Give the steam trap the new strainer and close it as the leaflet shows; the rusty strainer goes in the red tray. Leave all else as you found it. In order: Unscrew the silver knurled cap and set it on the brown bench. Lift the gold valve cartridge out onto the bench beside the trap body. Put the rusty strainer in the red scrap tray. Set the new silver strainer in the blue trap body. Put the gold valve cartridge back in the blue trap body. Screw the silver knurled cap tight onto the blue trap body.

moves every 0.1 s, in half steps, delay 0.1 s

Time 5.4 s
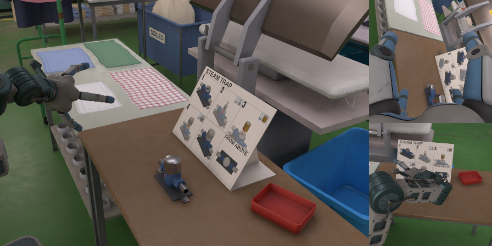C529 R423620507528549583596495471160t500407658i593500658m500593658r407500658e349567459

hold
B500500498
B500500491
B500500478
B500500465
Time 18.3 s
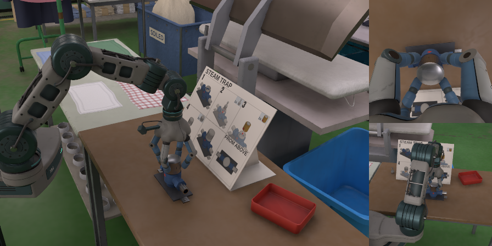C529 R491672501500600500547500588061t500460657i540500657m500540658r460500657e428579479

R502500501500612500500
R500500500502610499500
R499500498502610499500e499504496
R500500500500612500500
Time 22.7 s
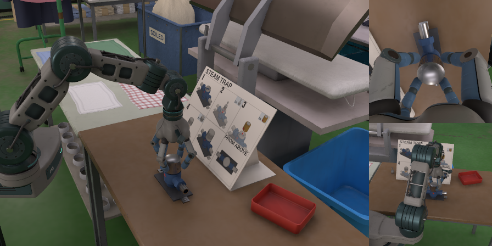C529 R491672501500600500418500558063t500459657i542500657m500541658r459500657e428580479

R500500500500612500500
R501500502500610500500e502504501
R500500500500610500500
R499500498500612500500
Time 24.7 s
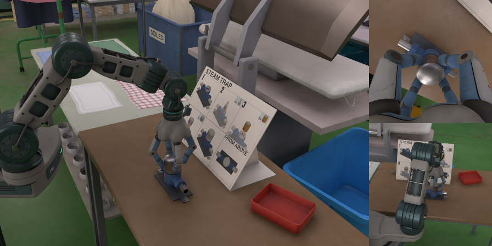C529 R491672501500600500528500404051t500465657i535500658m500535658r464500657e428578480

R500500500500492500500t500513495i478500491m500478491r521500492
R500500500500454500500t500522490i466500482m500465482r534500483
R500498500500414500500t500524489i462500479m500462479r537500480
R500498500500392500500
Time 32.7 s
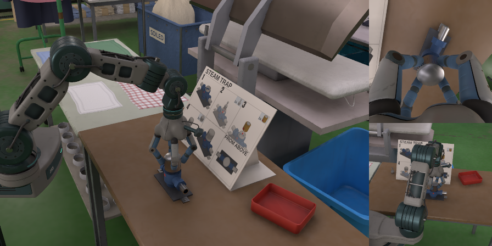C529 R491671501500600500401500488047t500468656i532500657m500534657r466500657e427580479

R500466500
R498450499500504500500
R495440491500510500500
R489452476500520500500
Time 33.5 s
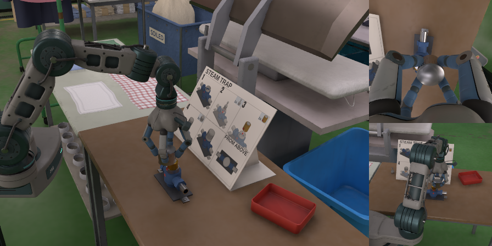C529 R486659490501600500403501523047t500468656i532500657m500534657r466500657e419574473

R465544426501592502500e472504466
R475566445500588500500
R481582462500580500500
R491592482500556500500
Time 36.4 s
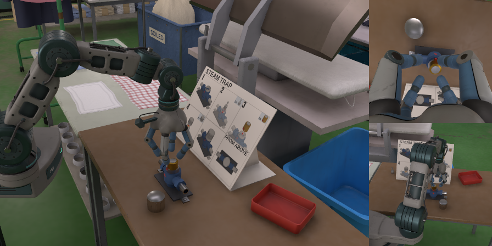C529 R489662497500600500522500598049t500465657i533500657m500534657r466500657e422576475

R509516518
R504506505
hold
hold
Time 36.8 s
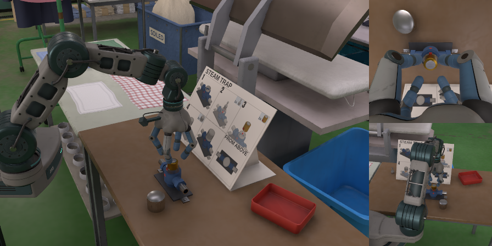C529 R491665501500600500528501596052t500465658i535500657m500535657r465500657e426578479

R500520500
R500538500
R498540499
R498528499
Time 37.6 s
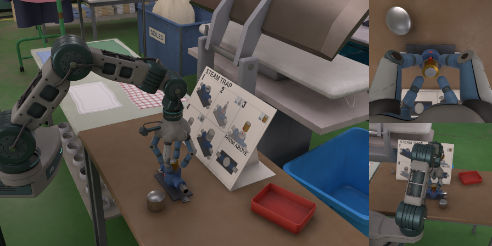C529 R491672501500600500528500596052t500465658i535500657m500535657r465500657e428580479

R500500500
Rt500505500m500496500
Rt500505500i496500500m500496500r505500500
Rt500505500i496500500m500496500r505500500
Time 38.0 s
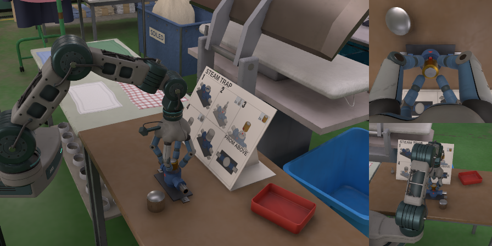C529 R491672501500600500529500596043t500470658i531500657m500531657r469500657e428579479

Rt500505500m500496500
Rt500505500i496500500m500496500r505500500
Rt500503500i496500501m500496500r505500500
Rt500500499m500496500r502500500
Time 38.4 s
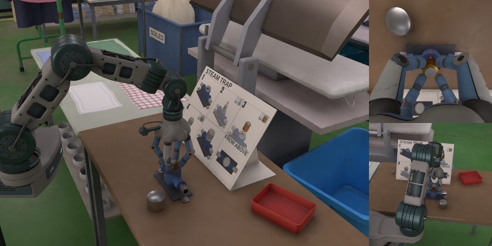C529 R491672500500600500529500596033t500475658i527500657m500527657r474500658e428579479

Rt500499499i496500500m500501500r499500500
Rt500505498i496500498m500496498r505500498
Rt500508498i493500496m500492497r510500496
Rt500507498i495500497m500494497r509500496
Rt500505499m500494498r508500497
Ri495500498
hold
Rr507500497
R500498500
R501486502
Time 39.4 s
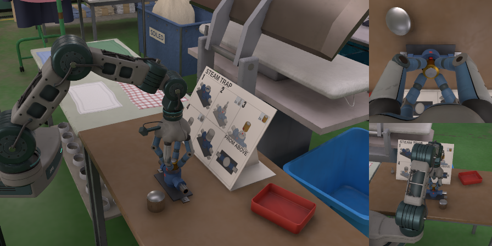C529 R491672500500600500529500596031t500476658i525500657m500526657r475500657e428579479

R501468502
R498450501t500505498i494500498m500492497r508500497
R492440502t500506497i493500497m500491496r509500496
R476452504t500505498m500492497r508500497
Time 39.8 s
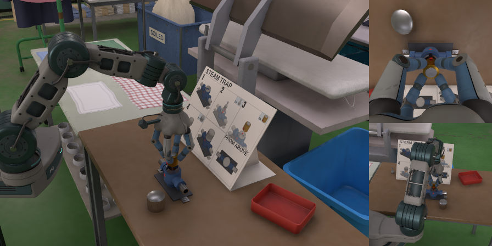C529 R491665501500600500529500596030t500477658i525500657m500526657r476500657e426578479

R458472505m500491497r509500497
R434492508t500506498i492500497m500490496r510500496
R416506511
R410522512
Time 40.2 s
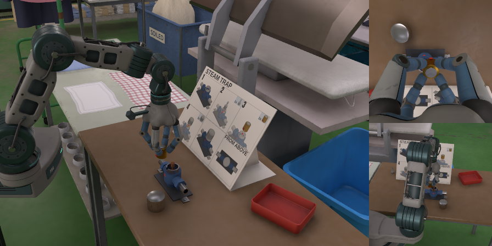C529 R480660502500600500529500596030t500477658i525500657m500526657r476500657e418573477

R416538511e445490490
R434560510e468504498
R454578506
R476586504
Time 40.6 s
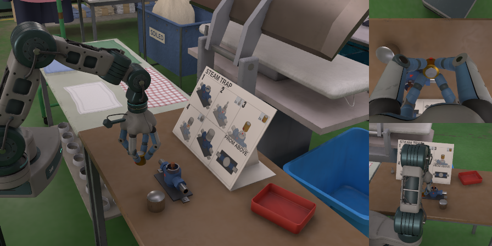C529 R464671504500600499529500596030t500477658i525500657m500526657r476500657e407571476

R492584500
R498564499
R500542500t500504498i494500498m500493497r507500497
R500520500t500502499i498500499m500497499r502500499
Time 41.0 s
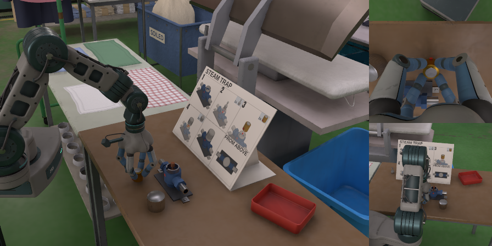C529 R462687505500600500529501596030t500477658i525500657m500526657r476500657e412575479

Rt500499500i501500500m500501500r499500500
Rt500497500i503500500m500503500r497500500
Rt500495500i505500500m500505500r495500500
Rt500490500i510500500m500509500r491500500
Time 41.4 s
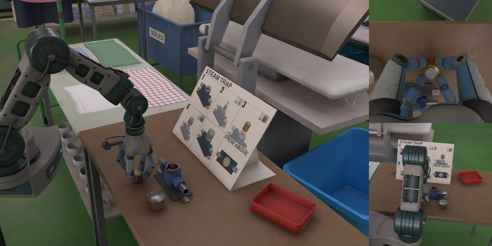C529 R462688505500600500529500596035t500475658i527500657m500528657r474500658e414575480

R500500500t500492500i506500500m500506500r493500500
Rm500502500r496500500
Rt500499500
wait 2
R500478500
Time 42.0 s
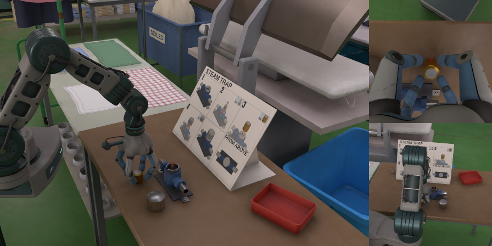C529 R462688505500600500529500596049t500466658i534500657m500534657r467500658e414576480

R500452500t500505500i496500500m500495500r506500500
R500424500
R504410499t500506500i496500500m500495500
R518416497t500505500i496500500m500495500r505500500
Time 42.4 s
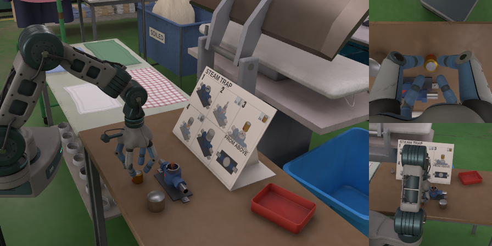C529 R462679505500600500529500596042t500470658i531500657m500530657r470500658e410572477

R536432496i496500500m500496500
R562456491i496500500
R584476489t500503499i498500499m500497499r504500499
R596492488500500500500t500501500i498500500m500499500r501500500e568530513
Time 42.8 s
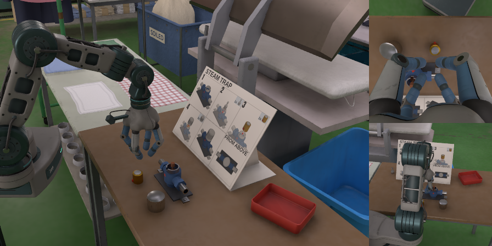C529 R469664504500600500529500596032t500475658i527500657m500526657r475500658e409570476

R596500488e570536512
R573510488t500499500i499500501r499500500
R548516493r499500500
R524512498
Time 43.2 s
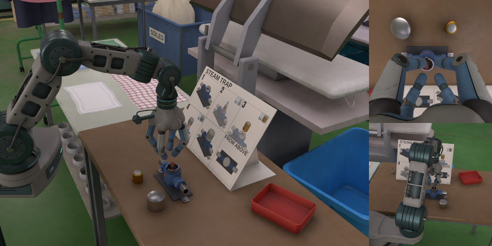C529 R488664501499600500529500596030t500475658i525500657m500525657r476500658e424577478

hold
hold
hold
R500522500
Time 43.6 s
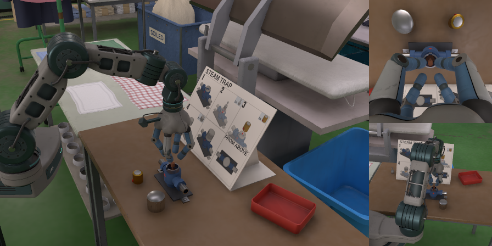C529 R491665501500600500529500596031t500475657i525500658m500525657r475500657e426578478

R500540500
R500540500
R500528500
R498514501
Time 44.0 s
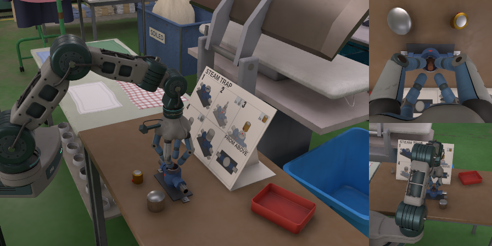C529 R491671501500600500529500596031t500475657i525500658m500525657r475500657e428579479

R500504500
hold
Rt500504500i495500500m500495500r505500500
hold
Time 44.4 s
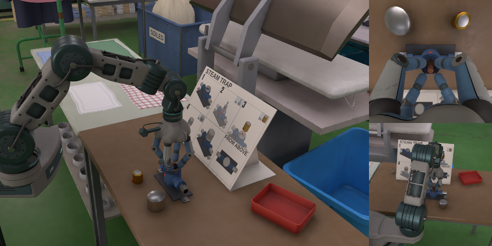C529 R491673501500600500529500596031t500475657i525500658m500525657r475500657e428580479

Rt500504500i495500500m500495500r505500500
Rt500505500i495500500m500495500r505500500
Ri495500500m500495500r505500500
Rt500505500i495500500m500495500r505500500
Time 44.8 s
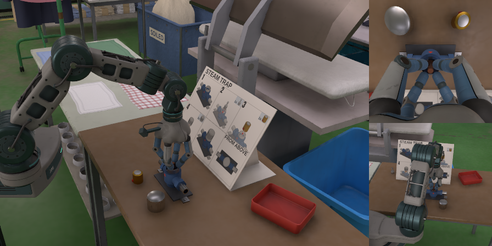C529 R491673501500600500529500596018t500481657i519500658m500518658r482500658e428580479

Rt500505500i494500500m500495500r505500500
Rt500505500i494500500m500495500r505500500
Rt500505500i499500500m500495500r505500500
Rt500502499i496500498m500496498r504500498
Rt500504497i491500495m500492495r509500495
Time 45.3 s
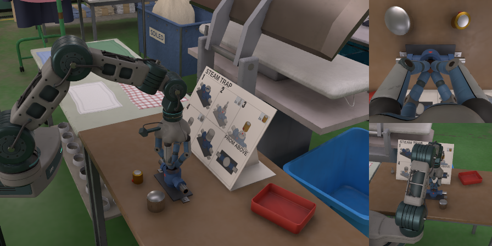C529 R491673501500600500529500596009t500486658i515500659m500514659r486500659e428580479

Ri491500495m500493495r507500495
Rt500503498i494500497m500495497r505500497
hold
hold
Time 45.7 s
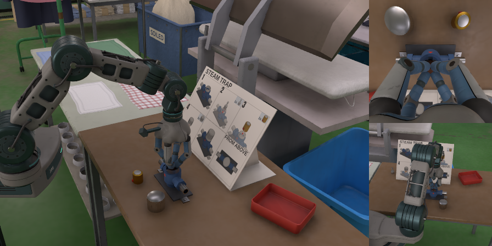C529 R491673501500600500529500596009t500486657i514500658m500514657r486500658e428580479

R500482500i494500497
R500460500
R500434500499500498500r506500497
R505420496500502494500
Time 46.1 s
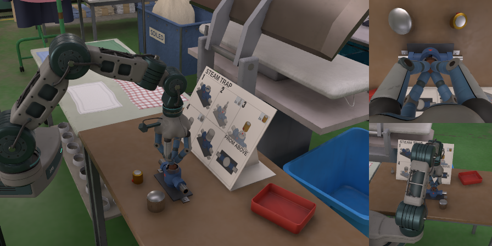C529 R491668501500600500529500596009t500486657i514500658m500514657r486500658e427579479

R518430489500508485500i493500496m500494497
R532450481500514477500t500504498i492500496m500493496r507500496
R554476469501518465500r508500496
R571496458502524454500
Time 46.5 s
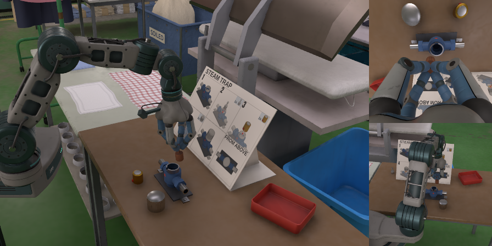C529 R497654498514599500535495593008t500486657i514500657m500513657r486500657e421574477

R579504454502526448500m500493497e475508484
R579506454503526443500e478510487
R579508456505526441500
R581510455508526440500
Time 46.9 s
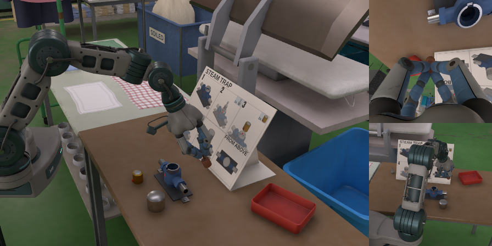C529 R514655488549587496547477585008t500486657i514500657m500513657r486500657e417575474

R589510453511526441500
R598510450512524445500
R610512454514522461500
R618514460516520481500e581558499
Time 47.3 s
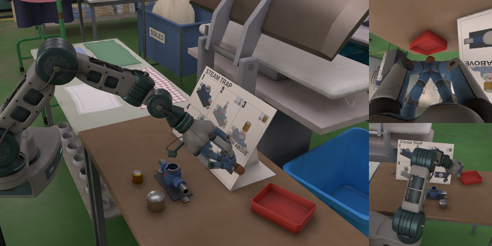C529 R535657477577562489548452574008t500486657i514500657m500513657r486500657e421580473

R625514470516514500500e599566498
R625518480513508511500
R619530486509504516500
R605544488505502517500
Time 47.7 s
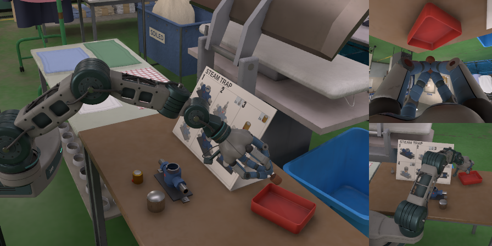C529 R561660471575565489556446563008t500486657i514500657m500513657r486500657e441593473

R574548490502500514500
R545544492500500508500
R520526497
R506510498500500500500
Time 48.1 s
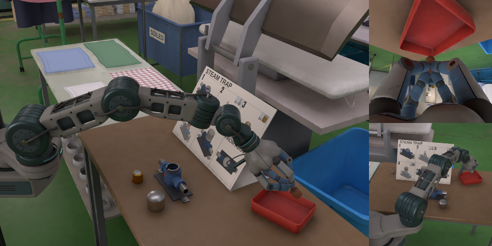C529 R575669469569572489561451562008t500486657i514500657m500513657r486500657e459606476

hold
hold
R501516502502500508500
R498532501502500516500
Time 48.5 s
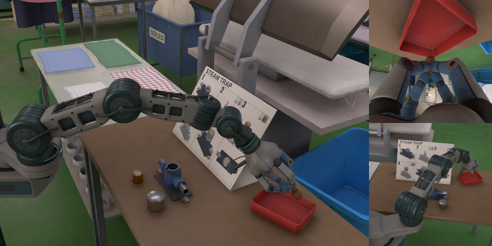C529 R575670469568572489561451562008t500486657i514500657m500513657r486500657e460607476

R500546500504500522500
R498548501504500524500
R496540501502500516500
R496526501t500503498i494500497m500495497r505500497
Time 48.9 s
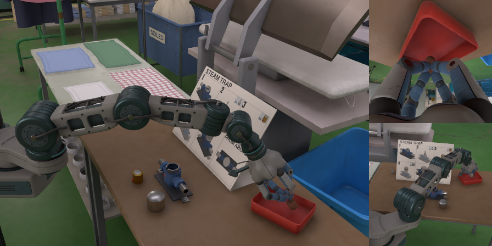C529 R574680469556582492568460561008t500486657i514500657m500513657r486500657e466614478

R498512499t500501499i498500499m500498499r502500499
R499504498500500500500t500499500i501500500m500501500r499500500
Rt500497500i503500500m500503500r497500500
Rt500495500i505500500m500505500r495500500
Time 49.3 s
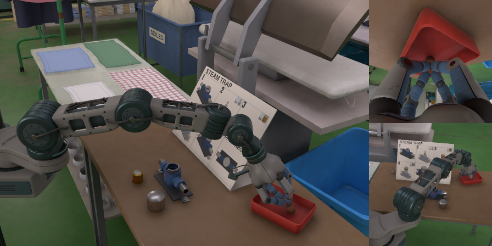C529 R574682469555583492569460561011t500485657i515500658m500515657r485500657e467616478

Rt500490501i511500500m500510500r490500500
Rt500492501i509500500r492500500
Ri506500500m500506500
Rt500499500
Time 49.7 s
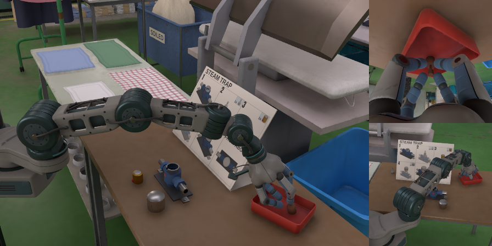C529 R574682469555583492569460561029t500476658i524500658m500523657r477500657e467616478

hold
hold
hold
R494482502
R490460501
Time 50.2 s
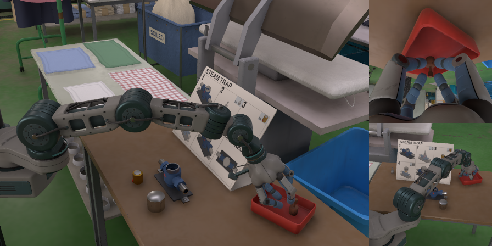C529 R574682469555583492569460561030t500475658i525500658m500525657r476500657e467616478

R484432502499500498500e478460494
R476416502499500496500
R462412504500500492500
R448424506498500486500
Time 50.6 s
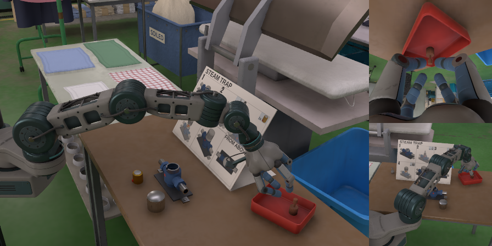C529 R571670470557582491568459561030t500475658i525500658m500525657r476500657e462607477

R430452509498500484500
R414480513497500482500
R399500532497498482500
R390510553497494482500
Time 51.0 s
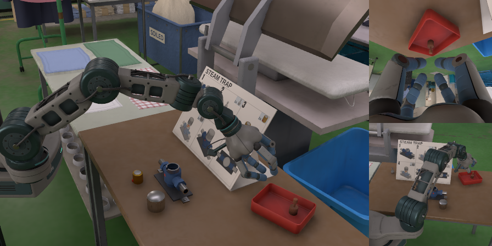C529 R557658471567574490562452562030t500475658i525500658m500525657r476500657e444591474

R397510580499488488500e415462515
R410508597498484494500e434474524
R425508612500482500500e450478530
R433506620501480502500e464486535
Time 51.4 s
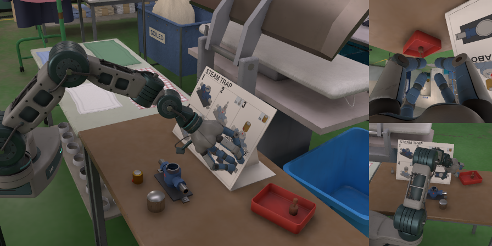C529 R535659487575566494552447567030t500475658i525500658m500525657r476500657e425582477

R438504621501478502500
R439502620501478502500
R440502622501476502500
R439502620499476502500
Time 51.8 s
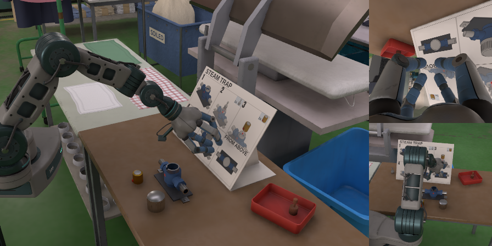C529 R522660512575566506542447574030t500475658i525500658m500525657r476500657e418579484

R439502618501482504500
R439502620504492505500
R440502622508510512500e493510564
R440500622512530522500e501518581
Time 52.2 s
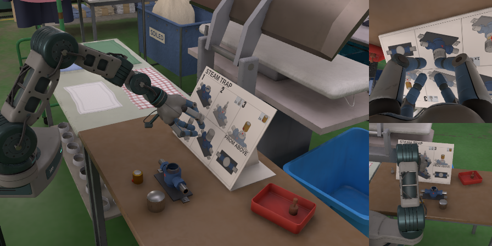C529 R509660538572568515533447578030t500475658i525500658m500525657r476500657e414577492

R440498622516548527500e513526600
R442500622516560529500
R445502619518566528500
R446500614519568526500
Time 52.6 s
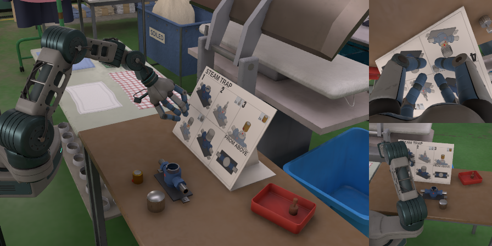C529 R496660564561579503564448557030t500475658i525500658m500525657r476500657e416582512

R449502616519568526500
R453504618519568524500
R469508614516560521500
R487514603514550515500
